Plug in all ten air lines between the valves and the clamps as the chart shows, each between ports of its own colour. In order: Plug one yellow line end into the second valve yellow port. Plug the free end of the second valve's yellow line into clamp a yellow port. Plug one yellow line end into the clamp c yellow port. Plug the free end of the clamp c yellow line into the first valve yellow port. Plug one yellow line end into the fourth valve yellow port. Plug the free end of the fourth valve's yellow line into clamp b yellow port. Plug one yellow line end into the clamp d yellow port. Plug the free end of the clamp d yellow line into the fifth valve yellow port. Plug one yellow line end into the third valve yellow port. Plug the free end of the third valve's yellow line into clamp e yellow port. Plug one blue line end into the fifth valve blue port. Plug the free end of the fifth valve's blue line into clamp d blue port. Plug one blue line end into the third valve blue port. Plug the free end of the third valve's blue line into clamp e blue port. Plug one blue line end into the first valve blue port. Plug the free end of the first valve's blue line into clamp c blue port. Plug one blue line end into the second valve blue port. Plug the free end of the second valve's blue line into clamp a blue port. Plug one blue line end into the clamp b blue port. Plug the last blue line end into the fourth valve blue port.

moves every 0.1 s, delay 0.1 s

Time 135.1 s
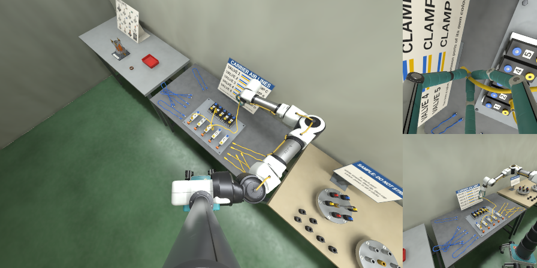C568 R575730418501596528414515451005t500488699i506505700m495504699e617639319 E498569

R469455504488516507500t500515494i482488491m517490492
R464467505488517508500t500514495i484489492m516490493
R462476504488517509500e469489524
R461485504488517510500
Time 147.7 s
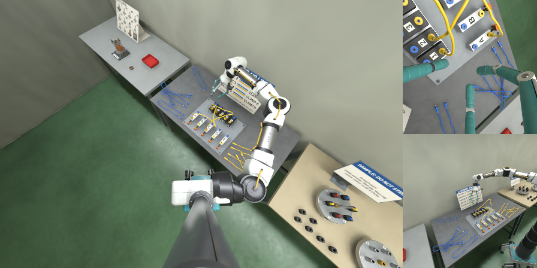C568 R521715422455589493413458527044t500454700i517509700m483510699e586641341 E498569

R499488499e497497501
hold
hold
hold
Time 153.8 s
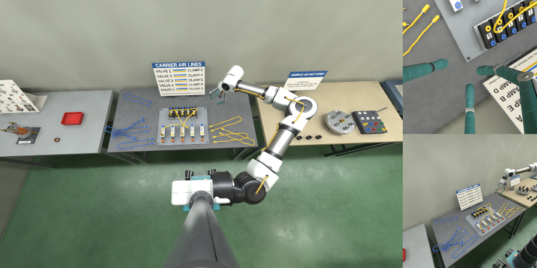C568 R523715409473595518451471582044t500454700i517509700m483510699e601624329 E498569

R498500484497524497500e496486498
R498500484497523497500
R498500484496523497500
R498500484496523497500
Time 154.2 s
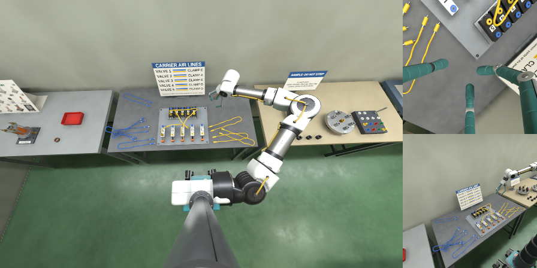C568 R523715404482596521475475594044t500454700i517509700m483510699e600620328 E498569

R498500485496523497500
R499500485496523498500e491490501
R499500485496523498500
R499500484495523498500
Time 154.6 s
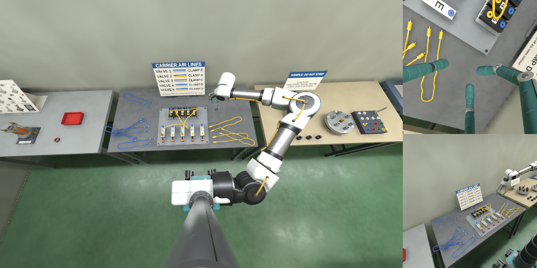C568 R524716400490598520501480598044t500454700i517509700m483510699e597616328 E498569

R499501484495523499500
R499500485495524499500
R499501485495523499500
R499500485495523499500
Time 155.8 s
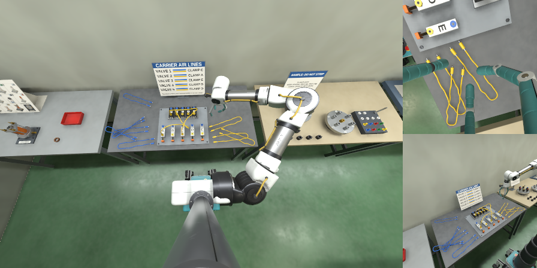C568 R525719384501600505575496566044t500454700i517509700m483510699e594614329 E498569

R501514485496524502500
R500519485496523503500
R500528487497519503500
R500535489498515502500e508523505
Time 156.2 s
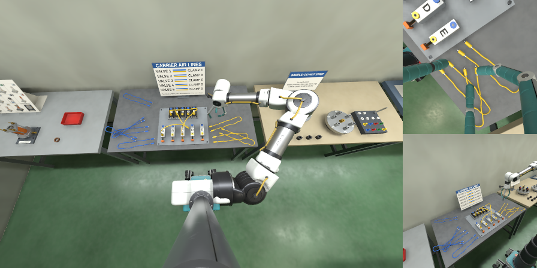C568 R526725379498600500590501543044t500454700i517509700m483510699e596617330 E498569

R500542493499509501500e508532508
R499544496
R499545498e503535510
R499544499e503538509
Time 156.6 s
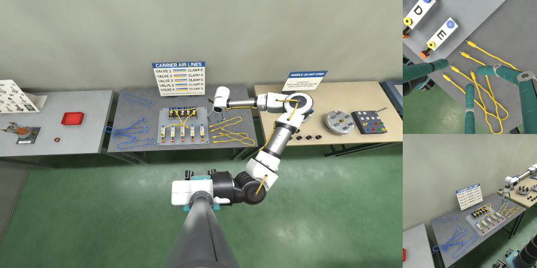C568 R526739377497600499594503533044t500454700i517509700m483510699e596627333 E498569

R499545499e503539508
R500545499e501536507
R499544499e502539505
R499544498e503540503
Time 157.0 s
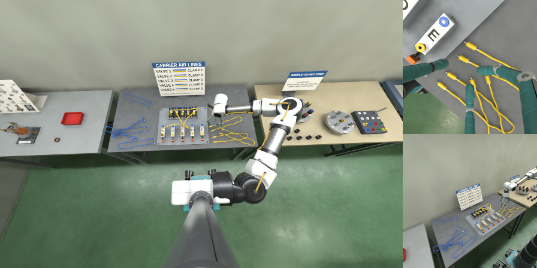C568 R526753377497600499594503533044t500454700i517509700m483510699e596637335 E498569

R499544499
R499543499
R499538499
R499531499e501532499
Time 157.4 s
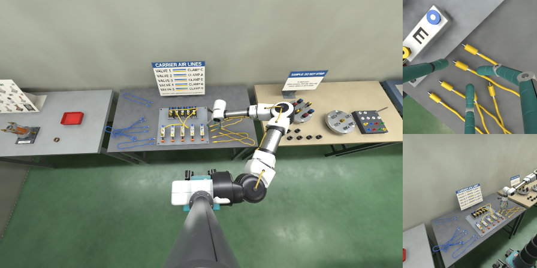C568 R526770377497600499594503533044t500454700i517509700m483510699e595650338 E498569

R499519499
hold
hold
R499499499
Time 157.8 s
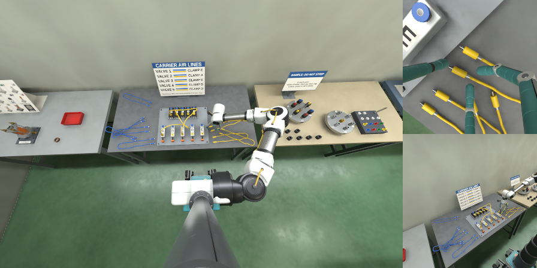C568 R526777377497600499594503533044t500454700i517509700m483510699e595657337 E498569

hold
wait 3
R500499500
hold
hold
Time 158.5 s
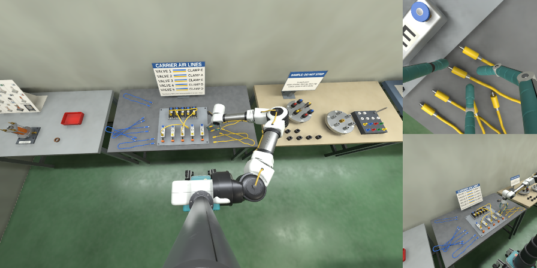C568 R526778377497600499594503533044t500454700i517509700m483510699e596657337 E498569

hold
R502502497
R505505496499498500500
R507508494499497500500
R507508495
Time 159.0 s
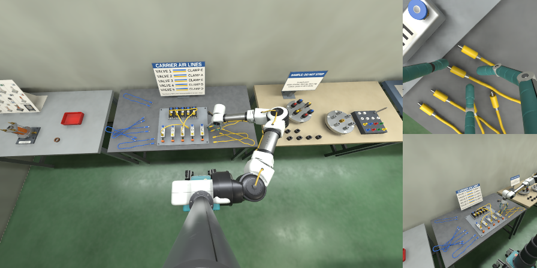C568 R527779377497600499594503534044t500454700i517509700m483510699e597658337 E498569

R504508495500498500500
R500506497
R498504498
hold
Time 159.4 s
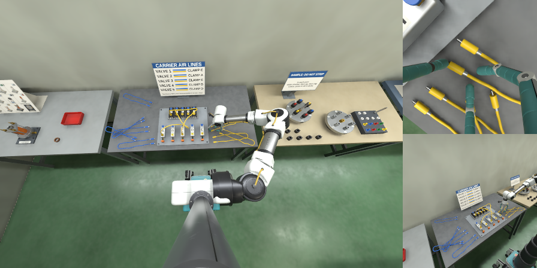C568 R529782376497600498593504536045t500453700i517509700m483510699e597660336 E498569

Rt500500499
hold
Rt500501499
Rt500501501
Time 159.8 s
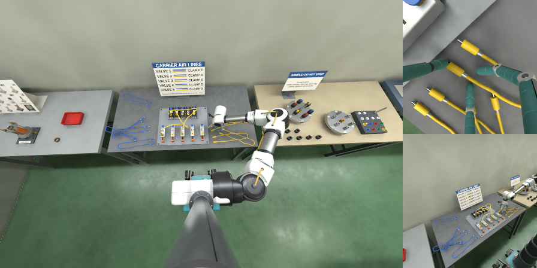C568 R528782376496600498593504537045t500453699i517509700m483510699e597660336 E498569

Ri494497501m505497501
Rt500501502
Ri494497500m505497501
Ri492496499m507496500
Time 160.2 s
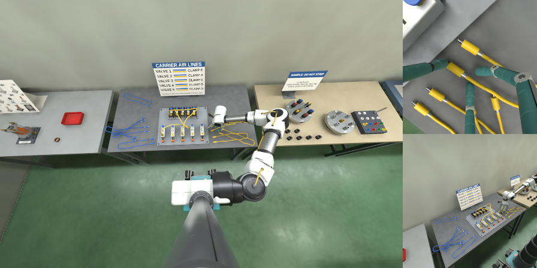C568 R528782376496600498593504537038t500453700i512507701m488507700e597660336 E498569

Rt500502500m506496499
Rt500502499
Rt500502498
Rt500501498
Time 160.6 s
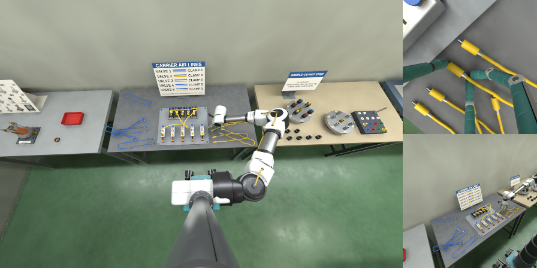C568 R528782376496600498593504537028t500453700i506503700m493504700e597660336 E498569

hold
Rt500499500
Rt500499501
Rt500500502
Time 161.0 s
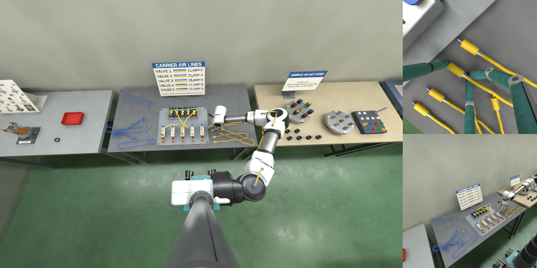C568 R529782376497600498593504536028t500453698i506503700m493503700e597660336 E498569

Rt500502502m501500500
Rt500502502
R500499499500500500500t500503501
R500499499499500502500t500502500
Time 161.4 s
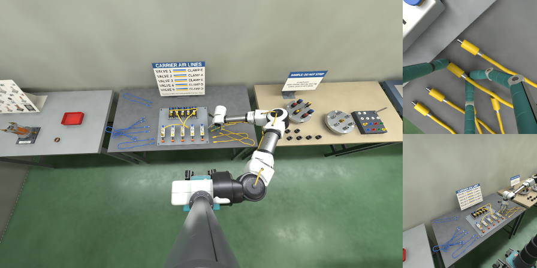C568 R528782376496600498593504537028t500453701i506503700m494503700e597660336 E498569

R501499499498500505500t500502498
R502498500497500510500t500499498
R502497500495500514500t500497498
R503497501494500518500t500497499
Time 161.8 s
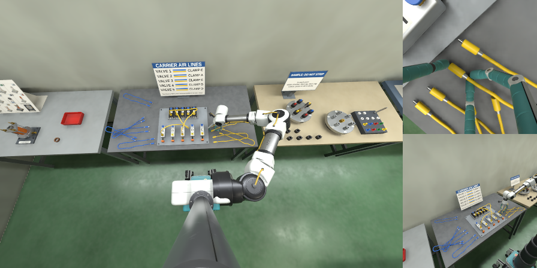C568 R529782375489599495592512536027t500454699i506503700m494504700e601661333 E498569

R503498501493500520500t500499500
R503499501492500521500t500501501
R504500501491500522500
R504500501491500522500
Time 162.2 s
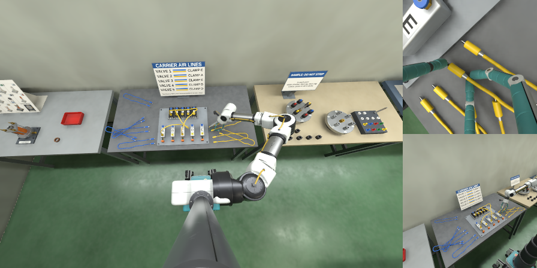C568 R528781375466593487587536534028t500452699i506503700m494504700e607665328 E498569

R504501501492500522500
R504501501492500522500
R504501501492500522500
R504501501492500520500
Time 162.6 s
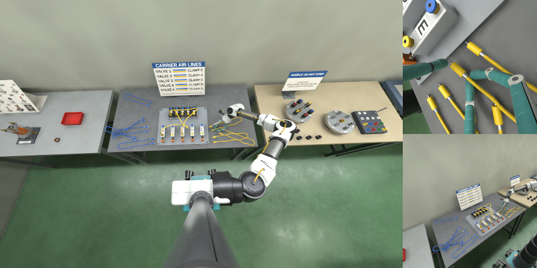C568 R528781376444580478574561529028t500453699i506503700m494504700e609675324 E498569

R502501500493500518500
R501501500495500514500
R501500499497500510500
R500499499498500506500
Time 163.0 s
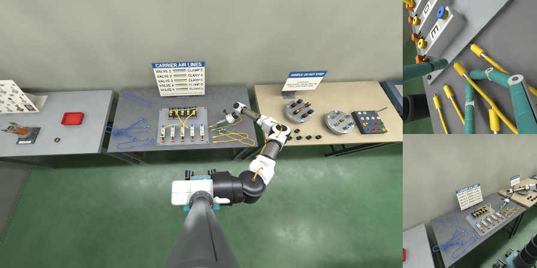C568 R528781376429564472560576524028t500453699i506503700m494504700e606683323 E498569

hold
hold
hold
Rt500510500
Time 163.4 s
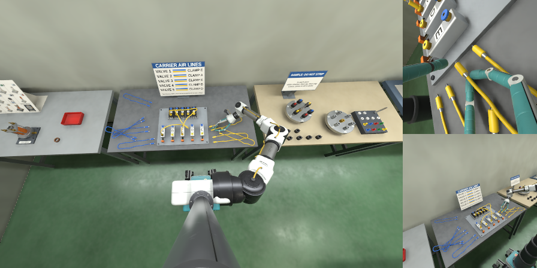C568 R528781376426561471557579523028t500453699i506503700m494504700e605684324 E498569

Rt500506502
Rt500506502
Rt500506501
Rt500509500
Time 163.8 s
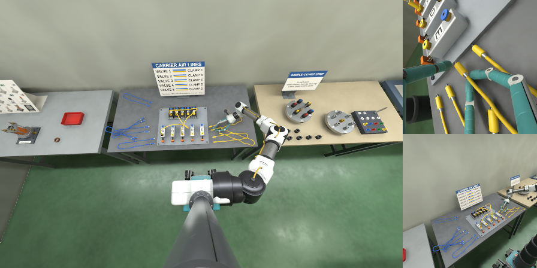C568 R528781376426561471557579522023t500460701i506503700m494504700e605684324 E498569

Rt500509500
Rt500509500
Rt500509500
Rt500509500
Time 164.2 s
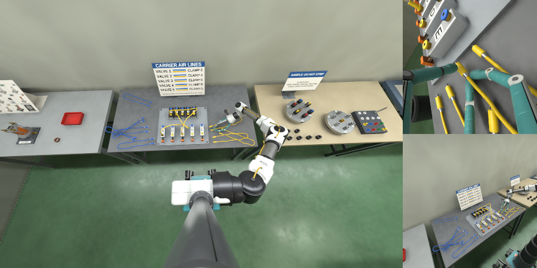C568 R528781376426561471557579523014t500473701i506503700m494504700e605684324 E498569

Rt500509499
Rt500510499
Rt500511498
Rt500511497m502498499
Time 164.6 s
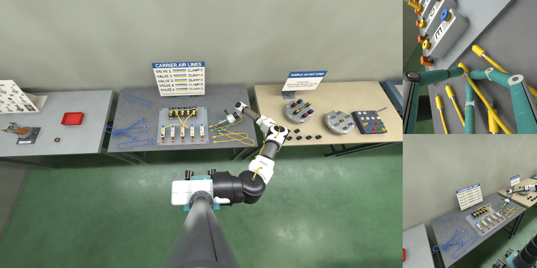C568 R528781376426561471557579523008t500484701i506504700m494505700e605684324 E498569

Rt500505498m501499499
Rt500505498i492495497m508494497
Rt500509497i486491494m513491494
R499494499t500513495i483489492m517489492e500495502
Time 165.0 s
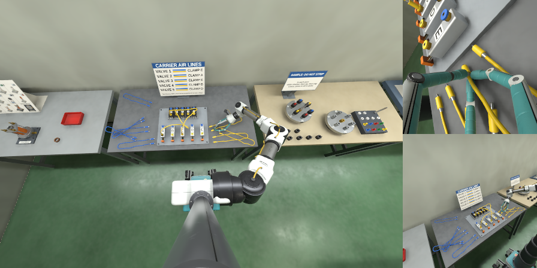C568 R528781376426561471557579523004t500489699i505504700m494504700e605684324 E498569

R499486499
R499478499
R499474499
R499478498
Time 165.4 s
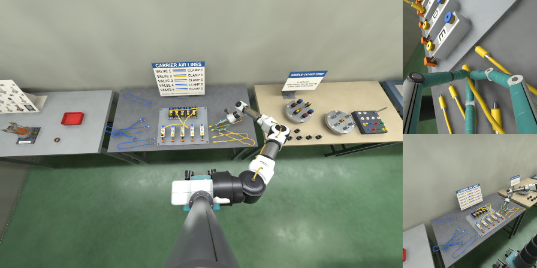C568 R528776376426561471557579523003t500489699i505503700m495504699e607680323 E498569

R499486499
hold
hold
R498497499
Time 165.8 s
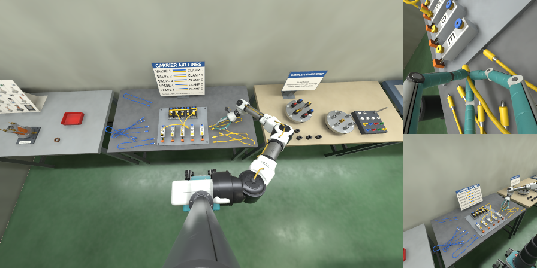C568 R528772376426561471557579523003t500489699i505503700m495504699e609678323 E498569

R497489499501499498500
R495479500501499497500
R493464502502498494500
R491452502503497492500e508468502
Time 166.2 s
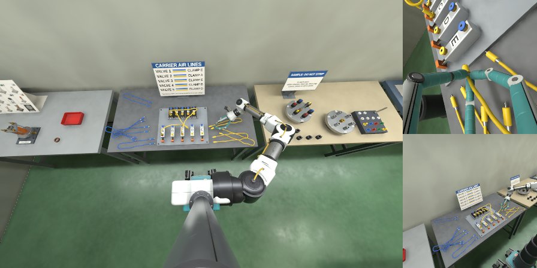C568 R527767376429564471559577524003t500489699i505503700m495504699e610675323 E498569

R489441503504496491500e508462502
R488436503504496490500e505459504
R487433504504496490500e503461503
R486432504504496489500i483489492m517489492e499462505
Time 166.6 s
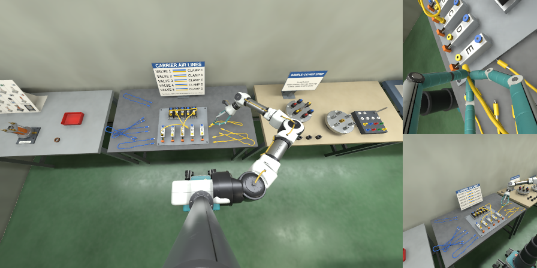C568 R524747378438573472566568530003t500489699i505503700m495504699e613661324 E498569

R484432505504496489500i484490493m516490493e495462508
R481434506505495488500i483489492m517489492e488460511
R473439511506494485500i484490493m516490493
R465446515508494483500i483489492m517489492
